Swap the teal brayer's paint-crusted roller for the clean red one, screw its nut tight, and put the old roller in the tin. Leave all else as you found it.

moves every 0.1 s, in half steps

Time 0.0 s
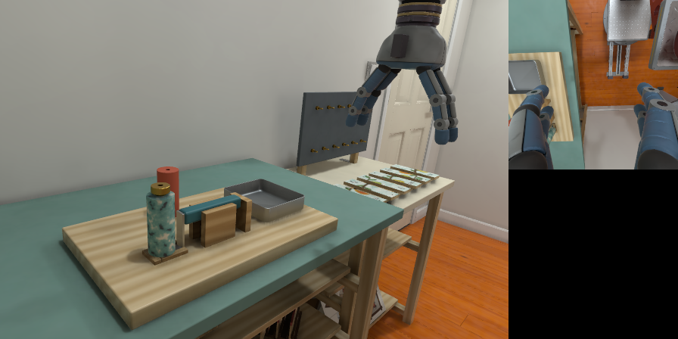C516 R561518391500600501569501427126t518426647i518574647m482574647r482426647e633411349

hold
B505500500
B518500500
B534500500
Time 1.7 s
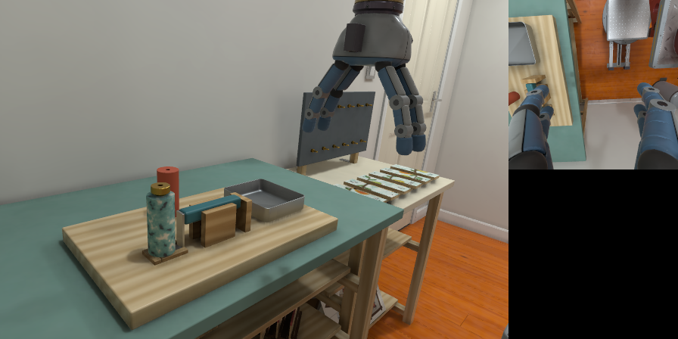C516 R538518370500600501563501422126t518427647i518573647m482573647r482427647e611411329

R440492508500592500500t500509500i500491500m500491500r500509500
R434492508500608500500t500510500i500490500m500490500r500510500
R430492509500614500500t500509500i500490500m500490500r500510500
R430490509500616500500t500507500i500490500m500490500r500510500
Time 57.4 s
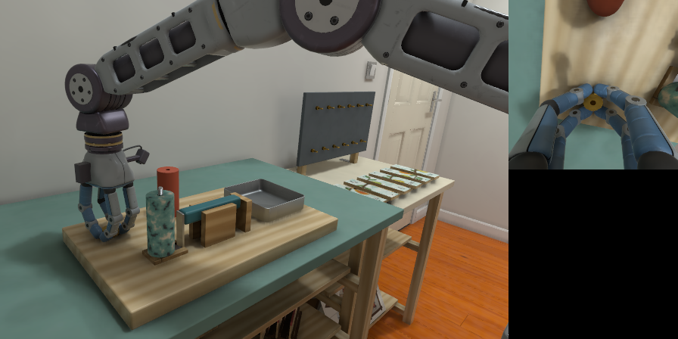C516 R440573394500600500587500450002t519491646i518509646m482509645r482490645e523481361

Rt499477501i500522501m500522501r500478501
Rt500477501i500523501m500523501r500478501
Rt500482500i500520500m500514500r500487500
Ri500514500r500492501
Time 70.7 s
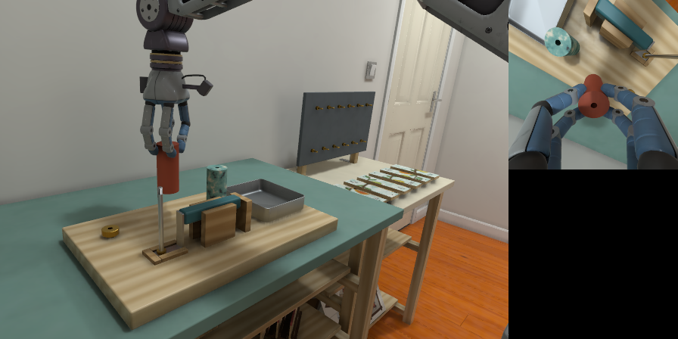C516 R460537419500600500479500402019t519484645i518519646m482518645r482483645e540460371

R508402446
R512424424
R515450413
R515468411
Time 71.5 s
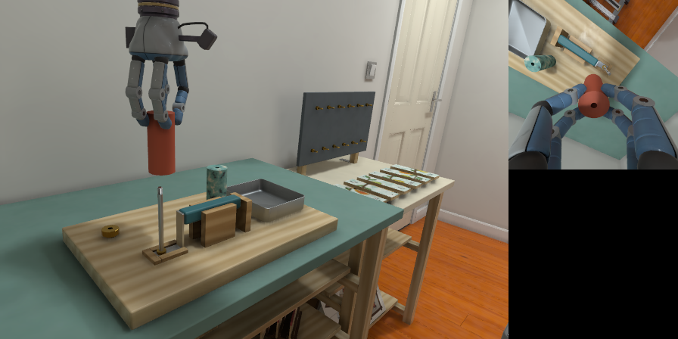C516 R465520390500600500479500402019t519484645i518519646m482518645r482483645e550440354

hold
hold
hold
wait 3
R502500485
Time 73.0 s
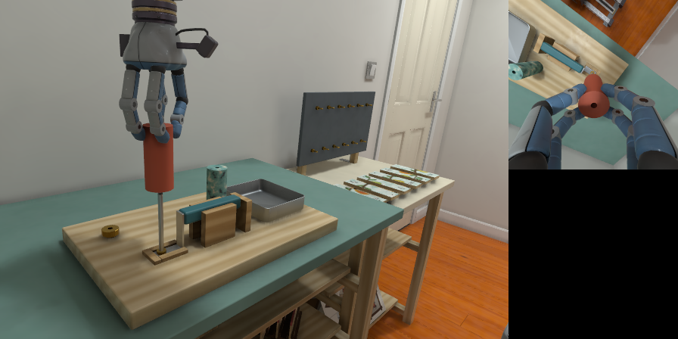C516 R467524380501600499479499402019t519484645i518519646m482518645r482483645e551437349

R501508502
R500508500
R500508500
R500506500
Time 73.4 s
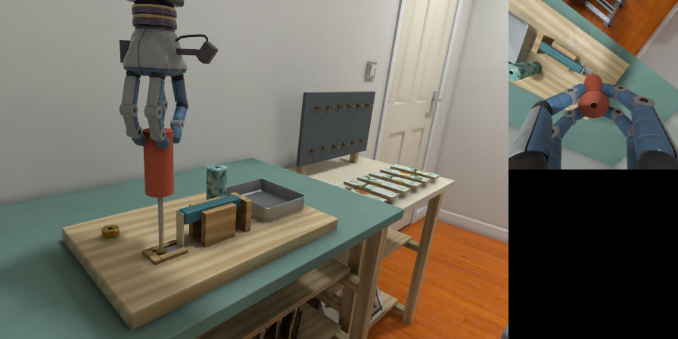C516 R467526380501600498479499402019t519484645i518519646m482518645r482483645e551438350

Rt499525488i501462479m501464481r501535481
Ri501462479m501464481r501535481
Ri501462478m501464480r501535480
R500502500i501462478m501464480r501535480
R500516500i501462479m501464480r501535481
R500534500
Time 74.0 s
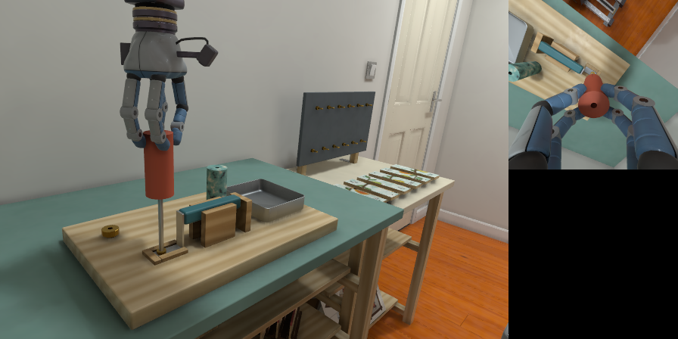C516 R467527380501600499479499402019t519484645i518519646m482518645r482483645e551438350

R500550500
R500558500i501462478m501464480r501535480
R500562500i501462478m501464480r501535480
R502560499i501462478m501464480r501535480
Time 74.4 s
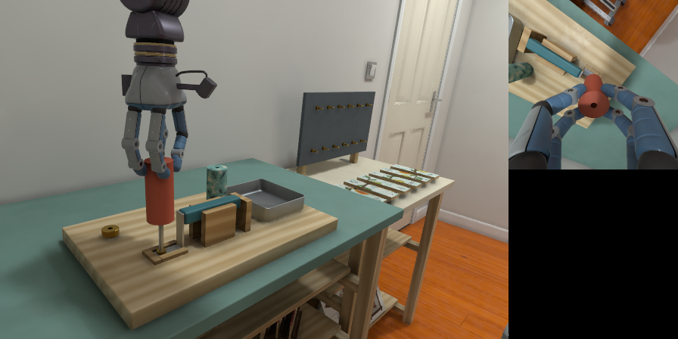C516 R467539380501600498479499402019t519484646i518519646m482518645r482483645e548441351

R502560499i501462478m501464480r501535480
R502554499i501462478m501464480r501535480
R500542500i501462478m501464480r501535481
R500528500i501462478m501464480r501535481
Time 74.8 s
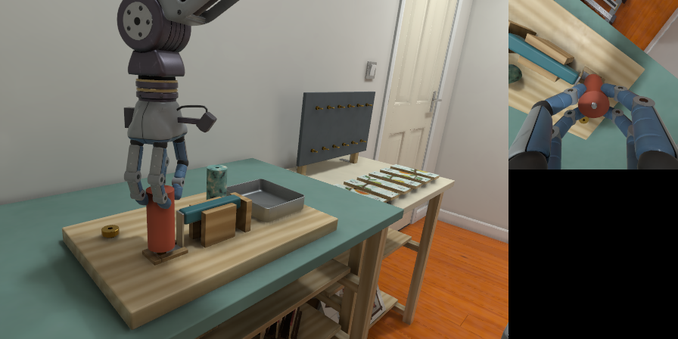C516 R467550380501600498479499402019t519484646i518519646m482518645r482483645e544444352

Ri501462478m501464480r501535480
Ri501463479m501464480r501535481
R500504500i501463479m501464480r501535481
Ri501462479m501464480r501535481
Ri501462479m501464480r501535481
Ri501462479m502464480r502535481
Ri502462479m502464480r502535481
Ri502462479m502464480r502535481
Rt499519492i501470486m501472487r501527487
Rt500507498i500489497m500490497r500510497
Rt500499500i500500501m500500501r500500501
Ri500501500m500501500r500499500
Rt500500499
Rt500500499i500500499m500500499r500500499
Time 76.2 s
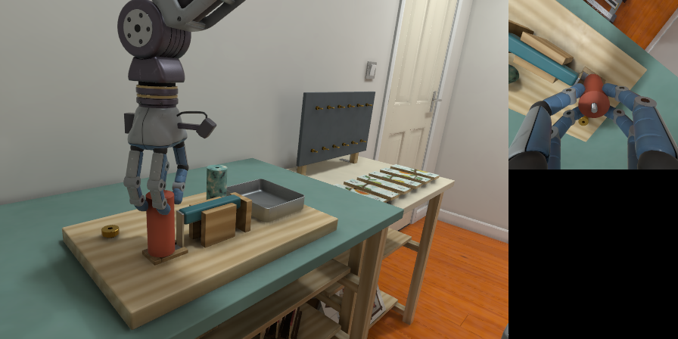C516 R467551380500600499479499402024t520481646i518521646m482520646r482481646e544445352

Rt500498500i500502500m500502500r500498500
Rt499493500i500506500m500506500r500493500
Rt499491501i500507500m500508500r500491501
Rm500506500
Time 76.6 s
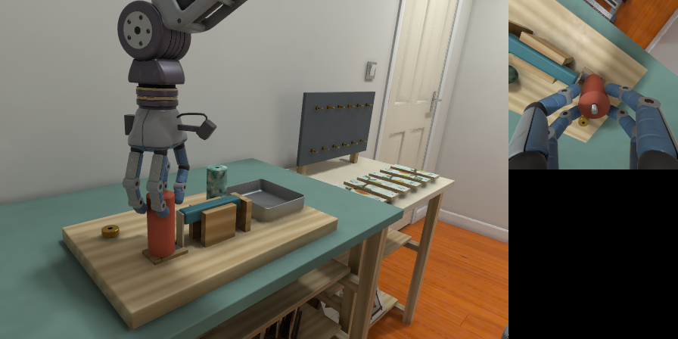C516 R467552380501600498479499402037t519474646i518527646m482526646r482474646e544445352

Rt500498501i500502501m500502501r500497501
hold
R500496500i500499500
R500480500
R496462501
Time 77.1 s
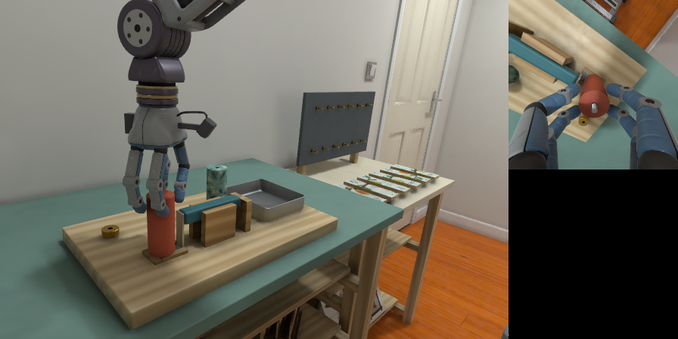C516 R467550380501600498479499402038t519473647i518527646m482527647r482473647e544444352

R480444510500498500500
R460440519500490500500
R431460534501458502500
R410486544501424502500
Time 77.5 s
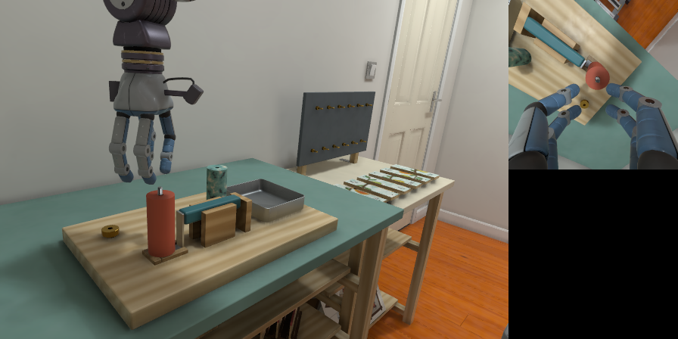C516 R459539384500600499492499400038t519473647i518527646m482527647r482473647e542447353

R403510548500406500500
R411522546501404502500
R438550532501408502500
R471576516501412502500
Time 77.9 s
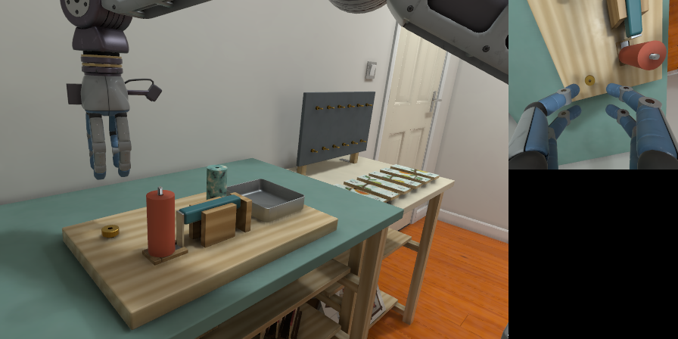C516 R441544393501600499556499417038t519473647i518527646m482527647r482473647e528470359

R491588505501424502500
R496584501501440502500
R500566500501466502500
R500546500501488502500
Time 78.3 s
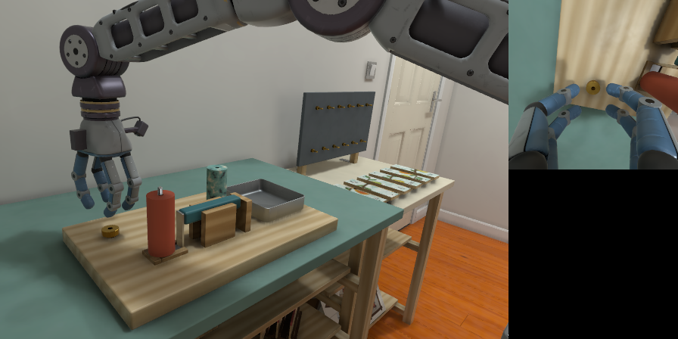C516 R440561394501600500586499449038t519473647i518527646m482527647r482473647e525477361

R502524499501498502500
hold
R500500500
hold
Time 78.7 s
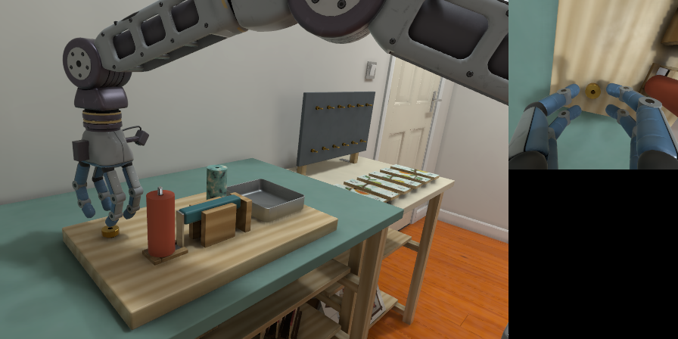C516 R440564394500600500587500450038t519473647i518527646m482527647r482473647e525477361

hold
hold
R500508500t500503500i500498500m500496500r500503500
R500518500t500505500i500496500m500495500r500505500
R498526501t500505500i500496500m500494500r500505500
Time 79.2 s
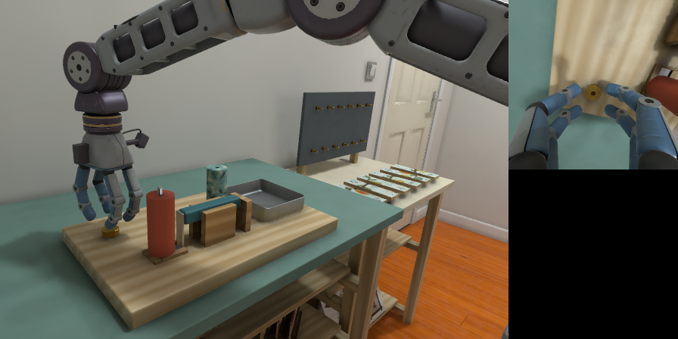C516 R440566394500600500587500450034t519476647i518525646m482524647r482475647e524478361

R498526501t500505500i500496500m500494500r500505500
R500526500t500505500i500496500m500495500r500505500
R500524500t500505500i500496500m500494500r500505500
R500518500t500505500i500496500m500494500r500505500
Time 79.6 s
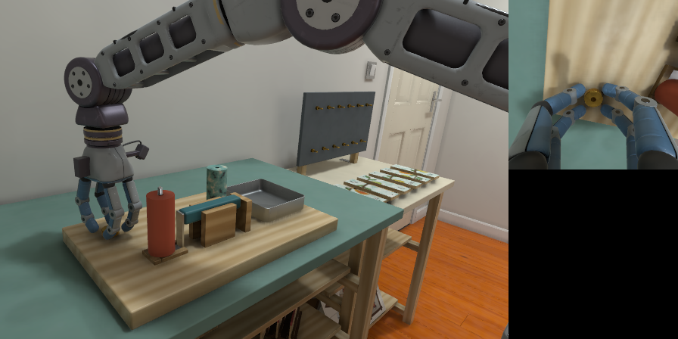C516 R440571394500600500587500450023t519482647i518521646m482518647r482481647e523481361

R500512500t500505500i500496500m500494500r500505500
Rt500505500i500496500m500494500r500505500
Rt500505500i500496500m500495500r500505500
Ri500496500r500505500
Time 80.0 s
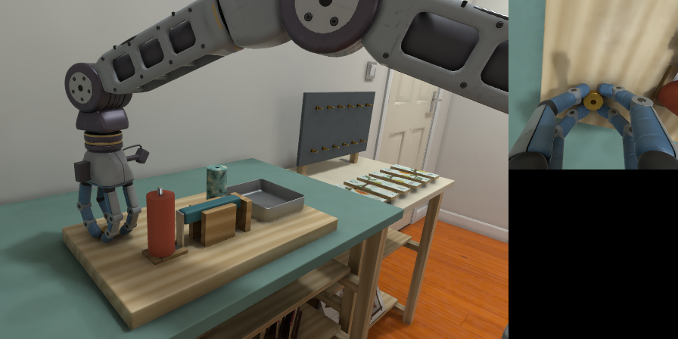C516 R440572394500600500587500450012t519488647i518516646m482513647r482487647e523481361

Ri500496500r500504500
Ri500496500
R498498501i500496500
R498480501t499504498i500497498m500493497r500505498
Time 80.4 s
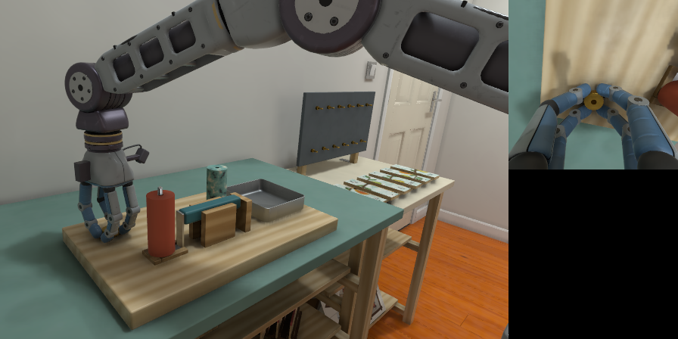C516 R440572394500600500587500450007t519490647i518512647m482511647r482490647e523481361

R500456500t499507497i500492496m500489495r500510496
R500420500t500510496i500489495m500486494r500513494
R500398500500498500500m500487494r500512494
R503380497
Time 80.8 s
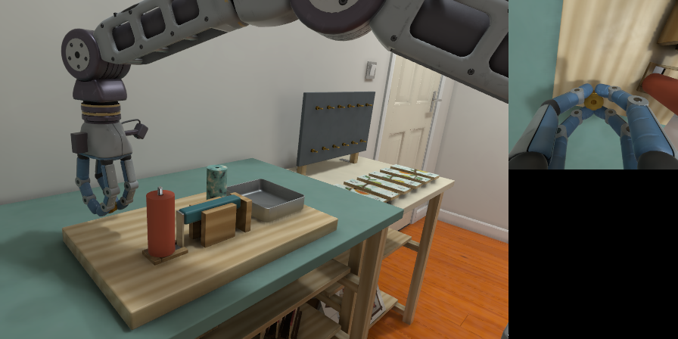C516 R440557394500600500587500451002t519493646i518511645m482507645r482493645e526475360

R511384489
R536414465t499506497r500509496
R559454444499498498500
R568480438i500491496m500491496
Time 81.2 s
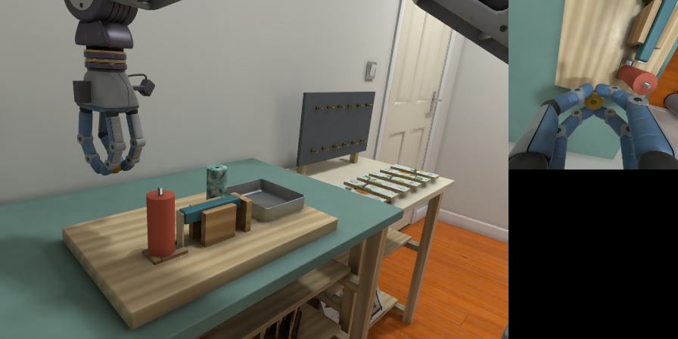C516 R447539387500600500587500451002t520493646i518511645m482506645r482493645e533459355

R563496441
R551500453
R536502465
R520502482
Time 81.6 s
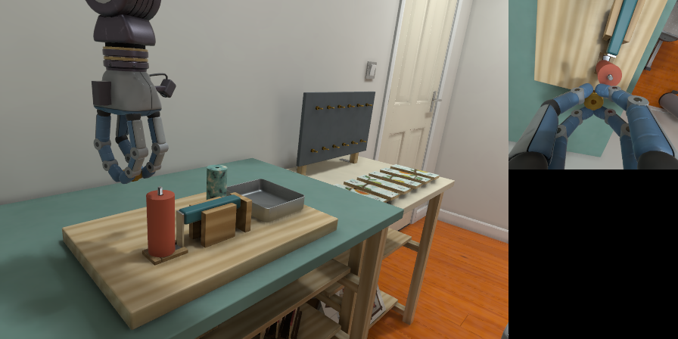C516 R458539377500600500587500452002t520493646i518511645m482507645r482493645e542446349

hold
hold
hold
hold
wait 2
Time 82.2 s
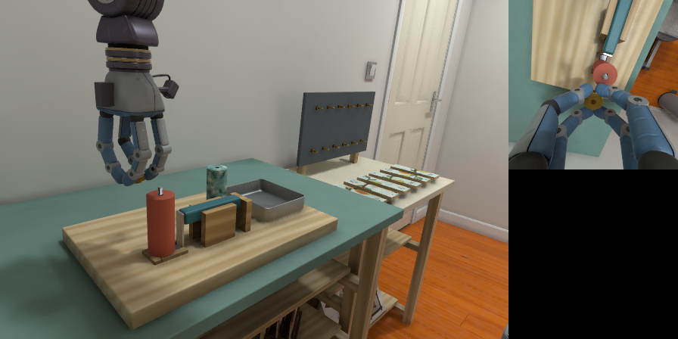C516 R458539376500600500588500452002t520493646i518511645m482507645r482493645e543445349

R510500506
R522500513
R531500516
R533504516
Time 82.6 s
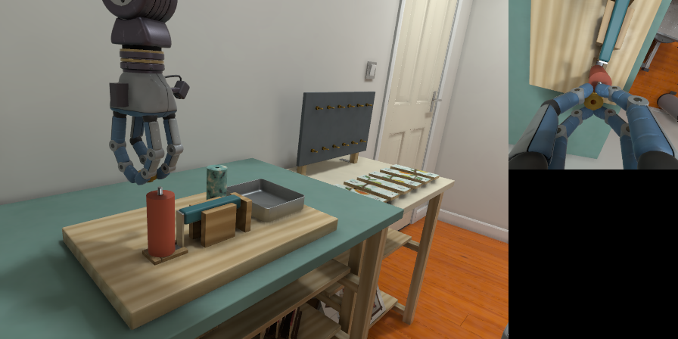C516 R463540378500600500588500452002t520493646i518511645m482507645r482493645e545443350

R528508513
R519512509
R509512504
R502510501
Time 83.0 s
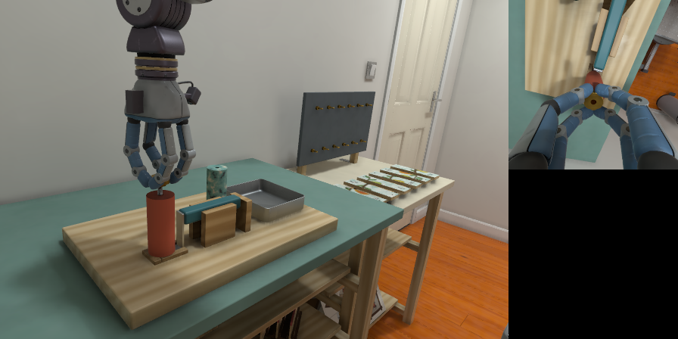C516 R467542380500600500588500452002t520493646i518511645m482507645r482493645e547441351

R500508500
R500508500
R500508500
R500510500500502500500
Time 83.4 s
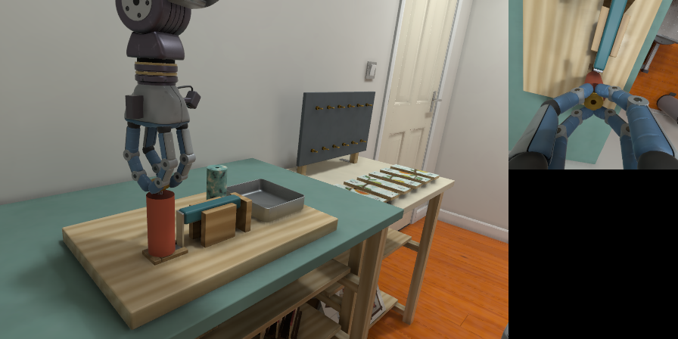C516 R467544380500600500587500452002t520493646i518511645m482507645r482493645e547442351

R500504500500516500500
R502500499500536500500t499507497i500490496m500490495r500510496
R500502500500570500500
R500502500502602499500
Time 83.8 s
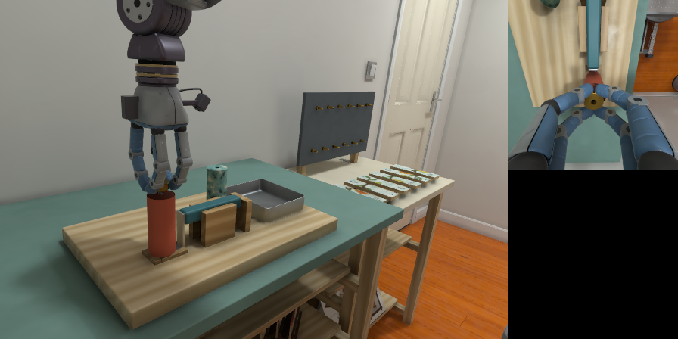C516 R467544380500600500564500423002t520493645i518511645m482507645r482494645e547442351

R500500500502620499500
R500500500500624500500
R500502500500622500500
R500502500500622500500
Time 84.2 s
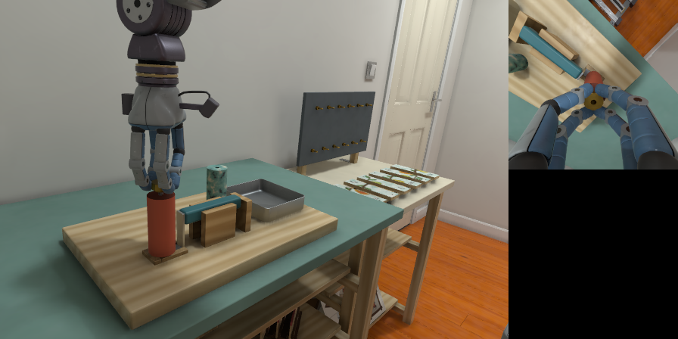C516 R467544380500600500480500402002t520493646i518510645m482507645r482494645e547442351

R499500498500624500500
R499500498500624500500
R499502498500622500500
R500502500500622500500
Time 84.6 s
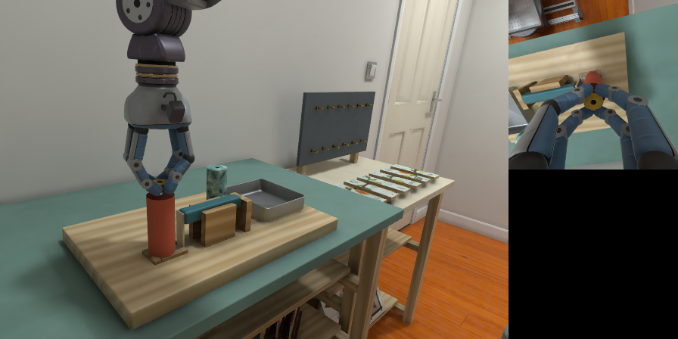C516 R467544380500600500411500454002t520493646i518510645m482507645r482494645e547442351

R500502500500624500500
R500502500500624500500
R500500500500622500500
R498500501500622500500
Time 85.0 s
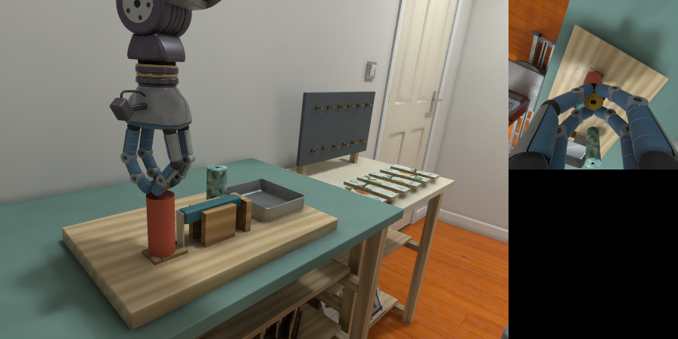C516 R467544380500600500409500541002t520493646i518510645m482507645r482494645e547442351

R498502501500624500500
R500502500500624500500
R499500498500624500500
R499500498500622500500
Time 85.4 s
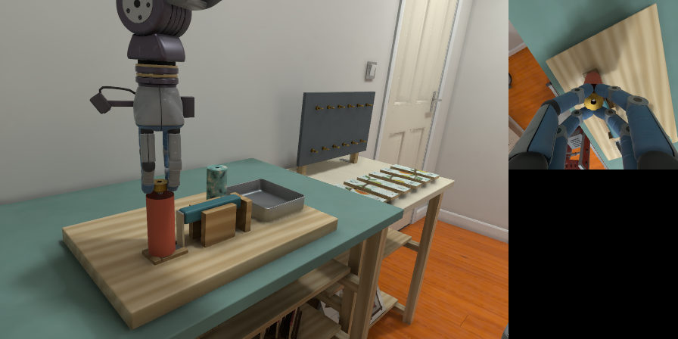C516 R467544380500600500476500597002t520493646i518510645m482507645r482494645e547442351

R500502500500622500500
R500502500500624500500
R498502501502624499500
R498500501501622498500
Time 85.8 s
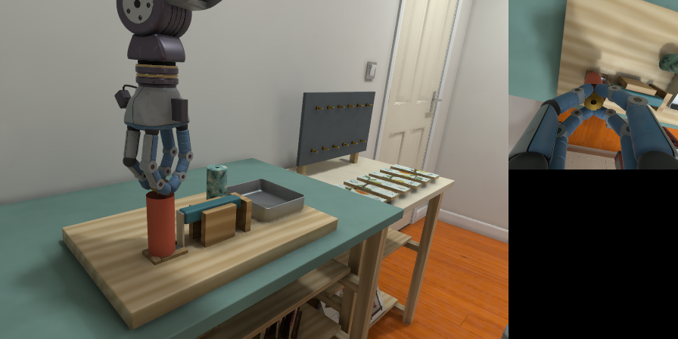C516 R467544380500600500560500580001t520493646i518510645m482507645r482494645e547442351

R500500500500622500500t499506497i500491497m500491496r500508496
R500502500500624500500
R500502500500624500500
R500502500502614499500
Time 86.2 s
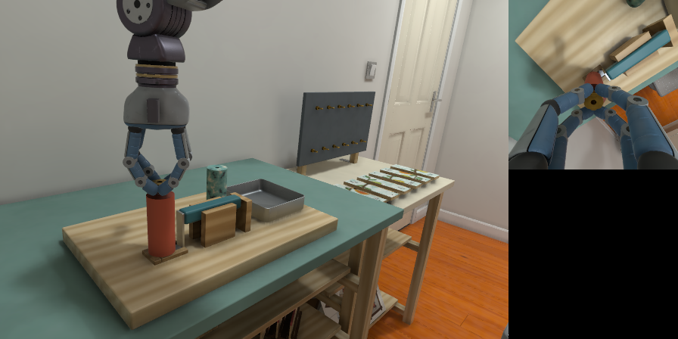C516 R467544380500600500600500503002t520493646i518510645m482507645r482494645e547442351

R500500500502572499500
R500500500499528498500t499507497i500490496m500490496r500510496
hold
hold
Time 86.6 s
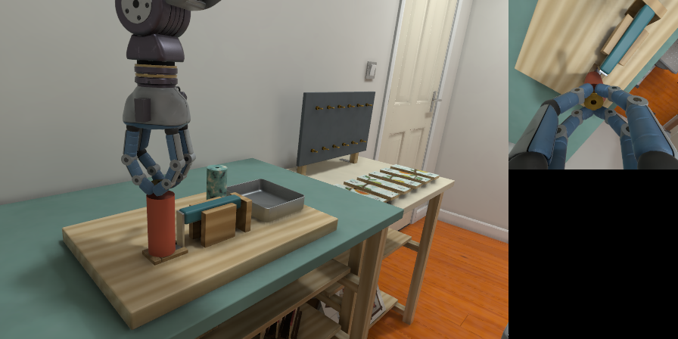C516 R467544380500600500598500481002t519493646i518510645m482507646r482494645e546442351

R500502500m500490495
R500502500500498500500t499503498i500494497m500494497r500505497
R500502500500496500500t499496500i500501500m500503500r500496500
R500502500500494500500t499491501i500506501m500509501r500491501
R500500500500488500500t499491501i500506501m500510501r500490501
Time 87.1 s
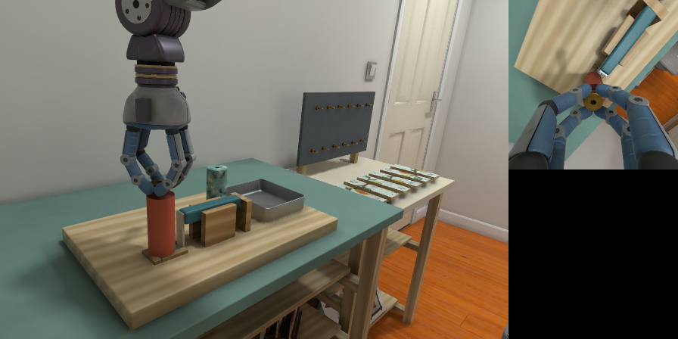C516 R467544380500600500599500484008t519489646i518512646m482509645r482490645e546442351

R500500500501474502500t499492501i500506501m500510501r500491501
R500500500501440502500t500498501i500503501m500505501r500496501
R500500500500406500500i500501500m500501500r500499500
R500500500500390500500t500501500i500499500m500499500r500501500
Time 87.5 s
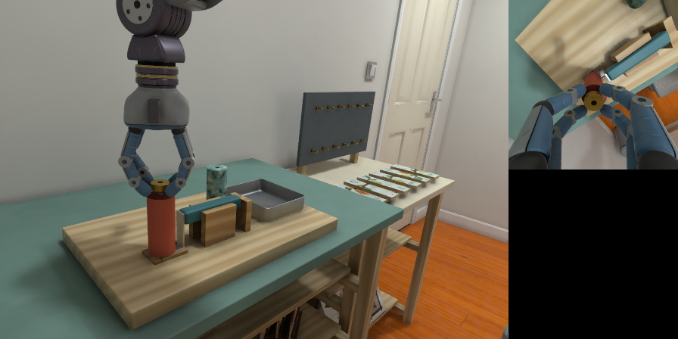C516 R467544380500600500597500525019t518483647i518518647m482518647r482482647e547442351

R500500500498386501500i500499500
R500500500498386501500
R500500500500386500500m500499500
R500498500500386500500
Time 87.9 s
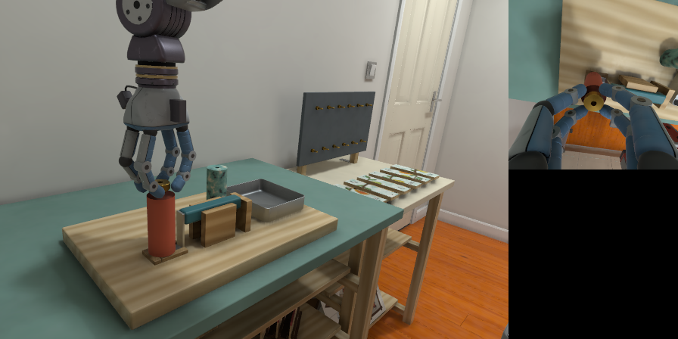C516 R467544380500600500547500588018t518483647i518517647m482517646r482483646e546442351

R500500500500386500500
R500500500498386501500
R500500500498384501500
R500500500500384500500
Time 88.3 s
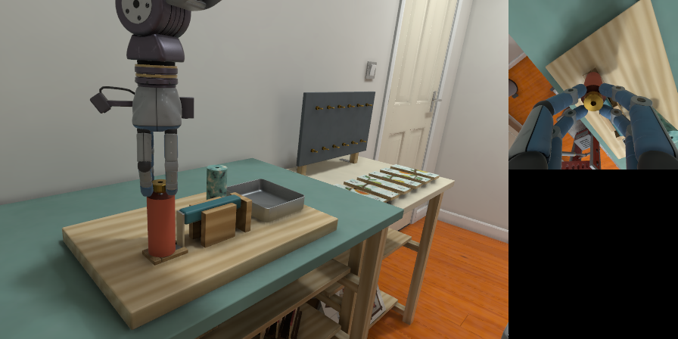C516 R467544380500600500466500594018t518483647i518517647m482517646r482483646e546442351

R500500500501386502500
R500498500498386501500
R501500502498386501500
R500502500500386500500
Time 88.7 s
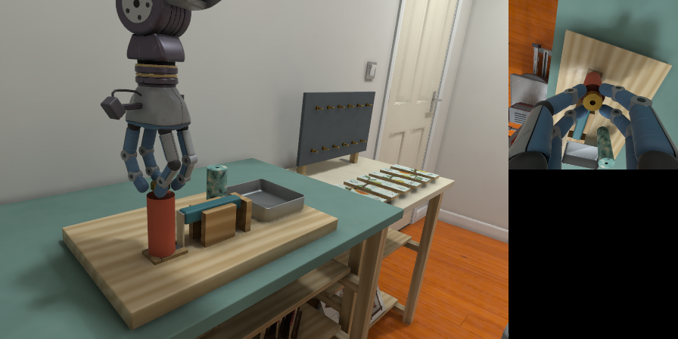C516 R467544380500600500407500537018t518483647i518517647m482517646r482483646e547442351

R500500500500386500500
R499500498500386500500
R500500500500386500500
R500498500500384500500
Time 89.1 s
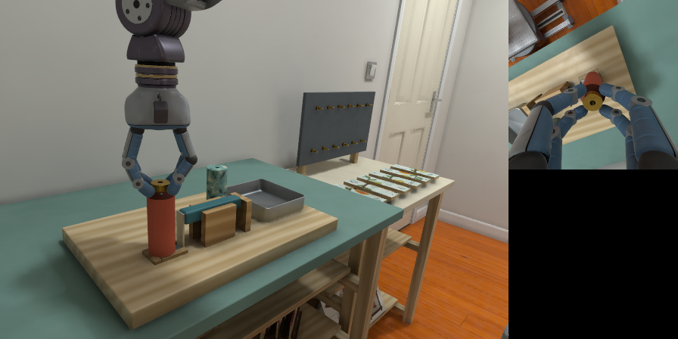C516 R467544380500600500410500457018t518483647i518517647m482517646r482483646e547442351

R500500500498384501500
R500500500498386501500
R500500500500386500500
R500500500500386500500
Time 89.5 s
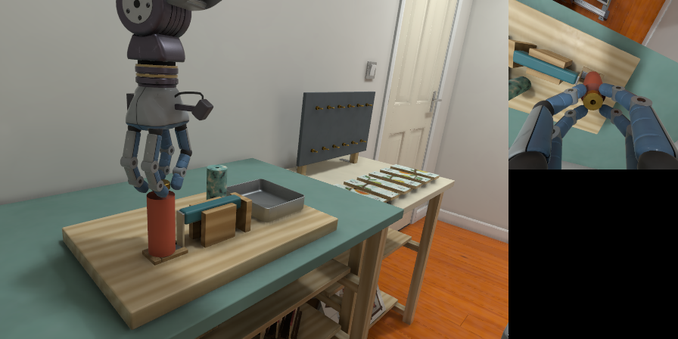C516 R467544380500600500472500404018t518483647i518517647m482517646r482483646e547442351

R500500500500386500500
R500500500500386500500
R500498500498386501500
R500500500498386501500
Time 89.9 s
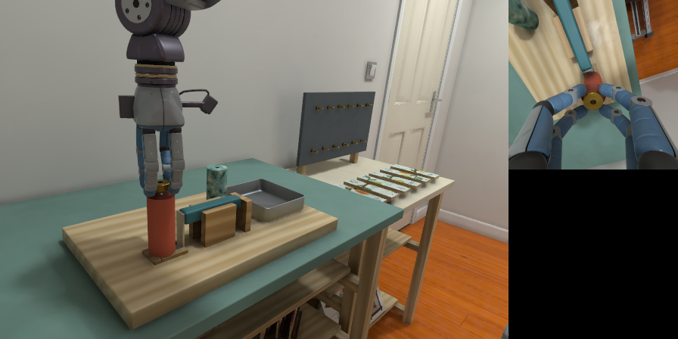C516 R467544380500600500552500415018t518483647i518517647m482517646r482483646e547442351

R500500500501392502500
R500500500501430502500
R500498500500474500500
hold
